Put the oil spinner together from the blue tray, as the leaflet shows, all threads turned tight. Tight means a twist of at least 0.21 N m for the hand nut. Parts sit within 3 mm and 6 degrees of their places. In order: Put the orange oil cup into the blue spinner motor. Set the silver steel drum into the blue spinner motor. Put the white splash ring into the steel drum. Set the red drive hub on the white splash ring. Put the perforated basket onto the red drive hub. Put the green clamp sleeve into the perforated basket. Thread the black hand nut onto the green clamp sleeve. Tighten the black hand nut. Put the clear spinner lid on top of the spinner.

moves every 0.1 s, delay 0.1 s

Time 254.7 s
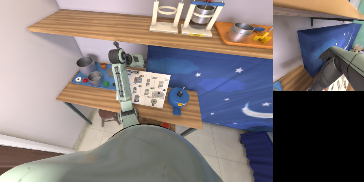C554 R497624402486585551596500527115t519487648i527625649m505626650r484626645e488644308 E516555

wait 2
Ri501500500m501500500r500488501
Ri502500500m502500500r500451492
Ri503500500m502500500r502430465
Rm502500500r503440438
Rr504472445
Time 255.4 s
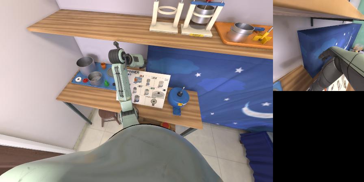C554 R497624402486585551596500527115t519487648i529625649m507626650r483576636e488644308 E516555

hold
Rr500500491
hold
R505499499501500500500
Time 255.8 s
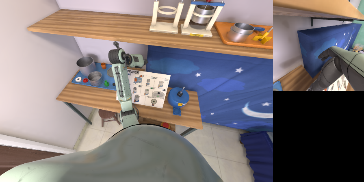C554 R497624402486585551596500527115t519487647i530625649m508626650r487548581e488644308 E516555

R513499496503500500500
R525498493506500501500
R539495489509501501500
R548494487510501501500
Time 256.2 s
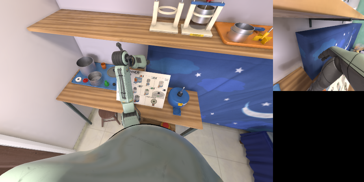C554 R503623400486582555596499527115t519487647i530625649m508626650r487548580e492647305 E516555

R550495487510500502500
R550495487509500502500
R550494487508500503500
R546494488508499503500
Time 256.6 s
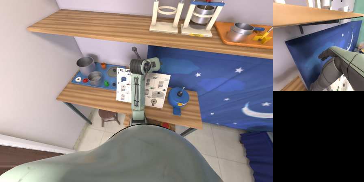C554 R524621395484573566596498526115t519487647i530625649m508626650r487548580e504653297 E516555

R541496489507499503500
R531497491505500503500
R519498495503500502500
R509499498
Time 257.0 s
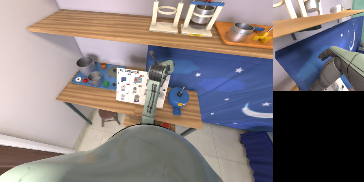C554 R541618391479565573596500528115t519487647i530625649m508626650r487548580e513655291 E516555

R503499499
hold
hold
hold
B500500502
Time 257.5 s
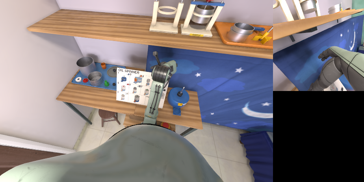C554 R544618390479564573596500528115t519487647i530625649m508626650r487548580e515655290 E516555

B499500506
B498500513
R500500500 B497500520
R499500500 B497500527
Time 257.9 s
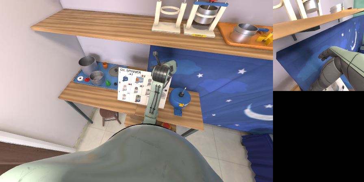C554 R544618390479564573596500528115t519487647i530625649m508626650r487548580e515655290 E516555

B496500532
B495500538
B494500543
R499499500 B494500548
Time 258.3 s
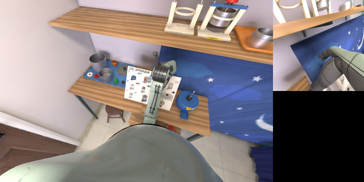C554 R544618390479564573596500528115t519487647i530625649m508626650r487548580e516655290 E516555

B493500552
B493500556
B492500559
B492499563
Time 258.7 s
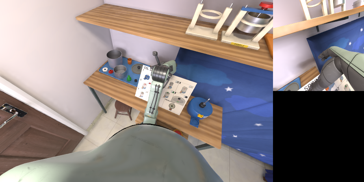C554 R544618390479564573596500528115t519487647i530625649m508626650r487548580e516655290 E516555

B491499565
R499500500 B491499566
B491499567
B491499568
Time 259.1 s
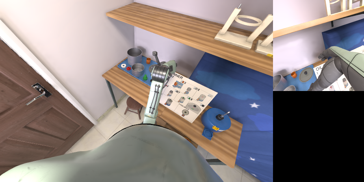C554 R544618390479564573596500528115t519487647i530625649m508626650r487548580e516655290 E516555

B491499567
B492499566
B492499565
B492499563
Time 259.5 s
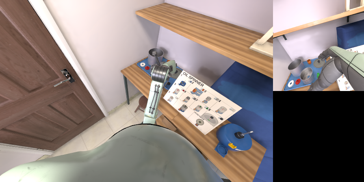C554 R544618390479564573596500528115t519487647i530625649m508626650r487548580e516655290 E516555

B492499560
B492499556
B493499553
R501500499 B494499549
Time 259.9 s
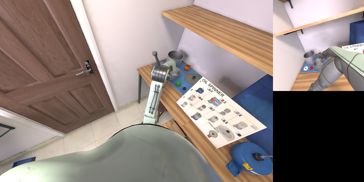C554 R544618390479564573596500528115t519487647i530625649m508626650r487548580e516655290 E516555

B494499544
B495499539
B496500534
B497500528
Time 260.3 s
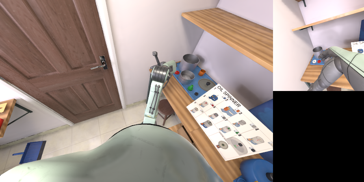C554 R544618390479564573596500528115t519487647i530625649m508626650r487548580e515655290 E516555

R501500500 B497500522
B498500516
B499500509
R501499500 B501500503
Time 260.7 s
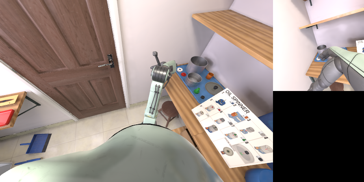C554 R544618390479564573596500528115t519487647i530625649m508626650r487548580e515655290 E516555

B507500501
B517500501
R501502502 B528500501
B538500503
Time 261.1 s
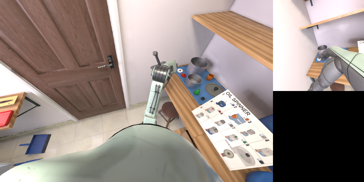C554 R544617390479564574596500528115t519487647i530625649m508626650r487548580e515655290 E516555

B546500504
B551500504
B555500503
B557500503
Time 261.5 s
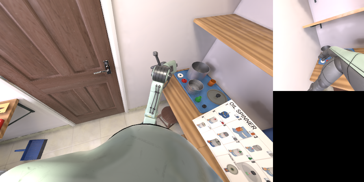C554 R544618390479564574596500528115t519487647i530625649m508626650r487548580e514655287 E516555

B557500503
B554500503
B550500502
B543500502
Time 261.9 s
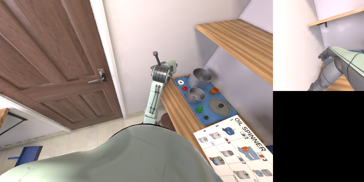C554 R544618390479565573596500528115t519487647i530625649m508626650r487548580e514655287 E516555

B535500501
B525500501
B515500501
B506500499
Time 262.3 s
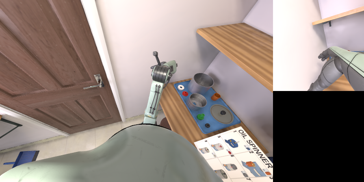C554 R544618390479565573596500528115t519487647i530625649m508626650r487548580e514655288 E516555

B500500492
B499500482
B500500471
B500500462
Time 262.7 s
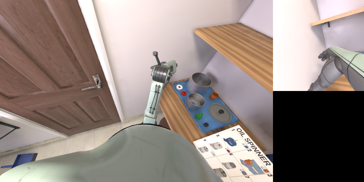C554 R544618390479564574596500528115t519487647i530625649m508626650r487548580e514655291 E516555

R502501501 B500500455
B500500449
B500500443
R501499499 B500500439
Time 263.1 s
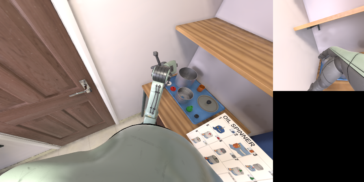C554 R545618390479564573596500528115t519487647i530625649m508626650r487548580e513655290 E516555

B500500438
B500500438
B500500438
B500500440
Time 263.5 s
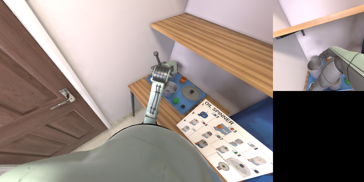C554 R545618390479564573596500528115t519487647i530625649m508626650r487548580e513655290 E516555

B499500445
B499500451
R499500500 B500500458
B500500466
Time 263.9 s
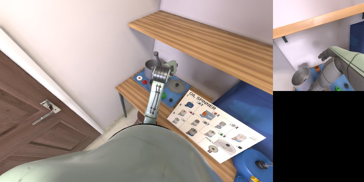C554 R545618390479564573596500528115t519487647i530625649m508626650r487548580e514655290 E516555

B500500475
R499500500 B500500485
R498500500
hold
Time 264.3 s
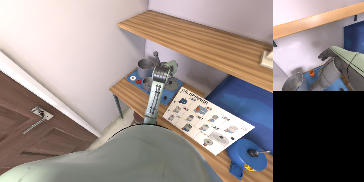C554 R544618390479564573596500528115t519487647i530625649m508626650r487548580e515655290 E516555

hold
hold
hold
hold
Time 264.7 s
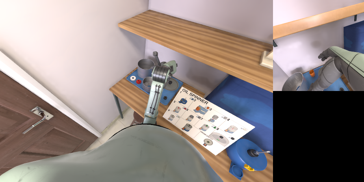C554 R544618390479564573596500528115t519487647i530625649m508626650r487548580e515655290 E516555

E490498
E466494
E432489
E401484
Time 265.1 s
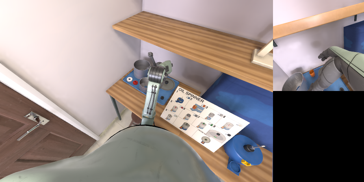C553 R532618393473564572594500535115t519487647i530625649m508626650r487548580e510655291 E511554

E381481
E377480
E390483
E418487
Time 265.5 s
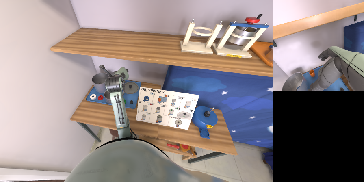C549 R452619388442564550565500576115t519487647i530625649m508626650r487548580e482657288 E482549

hold
hold
hold
hold
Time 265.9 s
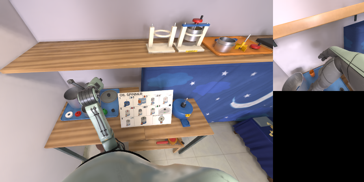C547 R419620374433564536547500588115t519487647i530625649m508626650r487548580e470657283 E470547

hold
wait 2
R499506504t500503501i500495501m500497500
R497513510501502499500t500506501i500491501m500494500
R495524519501503498500t500509501i500489500m500491500
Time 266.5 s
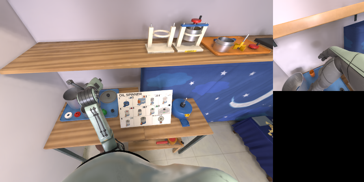C547 R419621374432564536547500588115t519487648i530624650m508625650r487548580e470658282 E470547

R493532525502504498500t500510500i500490500m500490500
R492537529502504498500t500510500i500490500m500489500
R492538530502504498500t500510500i500495500m500489500
R493539531t500505500i500496500m500490500
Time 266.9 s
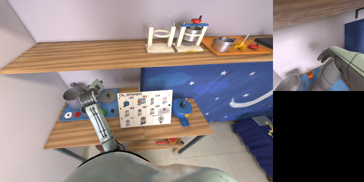C547 R416634385436566540551497586092t520500649i530610650m508613650r487548580e472659279 E470547

R493539531501502499500t500505500i500496500m500495500
R493539532501502500500t500504500m500497500
R493538532i500499500r500500499
R493538532500500501500t500510500i500496500m500494499r500500497
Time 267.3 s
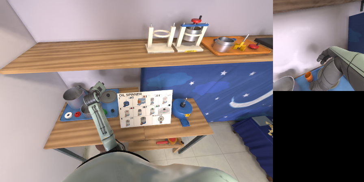C547 R413651399439566543554495584078t520507649i530604650m508604650r487548580e472658281 E470547

R493539532499500502500t500502500i500499500m500499500r500501500
R493538531499500502500t500505500i500497500m500497500r500501500
R492538530499499502500t500497500i500501500m500502501r500500501
R490533526499498502500t500497500m500502500
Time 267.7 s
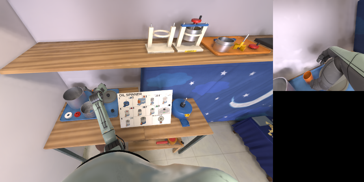C547 R410666411437566542553497585070t520512649i530602650m508601650r487549579e470655287 E470547

R490527521499499502500
R492519514
R495511508500500500500
R498504503
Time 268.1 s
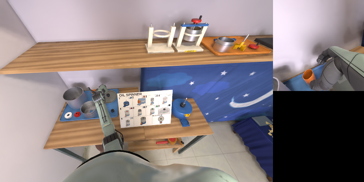C547 R405681422434564539551500586073t520510649i530602650m508603650r487548579e468650295 E470547

R500501501500500500500
hold
hold
hold
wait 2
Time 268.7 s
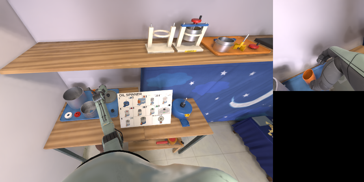C547 R405682423434564539551500586074t520510649i530602650m508603650r487548579e467650296 E470547

R495505503
R489510507
R485514510
R484518511
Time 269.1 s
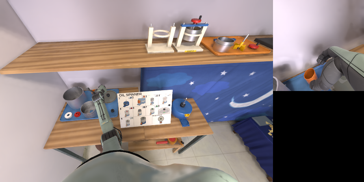C547 R401685425434564539551500586074t520510649i530602650m508603650r487548579e465648298 E470547

R484519510
R484517509
R486513508
R490509506
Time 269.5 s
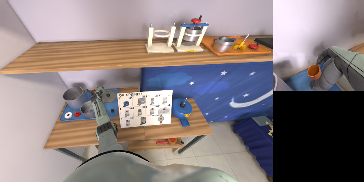C547 R395692429434564539551500586074t520510649i530602650m508603650r487548579e459640305 E470547

R495505503
R499501500
hold
hold
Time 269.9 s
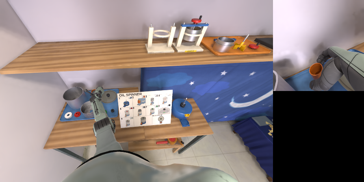C547 R392695431434564539551500586074t520510649i530602650m508603650r487548579e456635309 E470547

Rt500501500m500499500
R500501500t500505500i500496500m500496500
R500501500m500495500
Rt500505500i500496500m500495500
